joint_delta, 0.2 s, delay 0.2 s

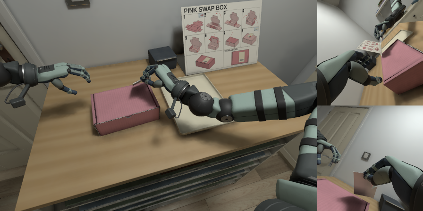R joints 118 52 40 126 -42 29 -75, 534 -72 171, 57 69 -44, 57 5 82, 0, tips 12 34 103, 18 40 105, 3 43 105, -10 42 101. L joints 124 46 46 84 -7 -47 -77, 572 135 150, 12 -48 -87, -24 84 -49, 50, tips 13 -8 105, 18 -71 105, 3 -71 105, -11 -71 102. Torso joints 626. Base. Head -14 49. Camera 131 -19 497, 64 -16 -75, -25 -97 0

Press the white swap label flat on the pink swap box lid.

R437394542494436595451500t505523489i497479488m501493497r500498499 L490484507494496511506501t500500500i500500500m499500500r500500500 B500500500 E500500
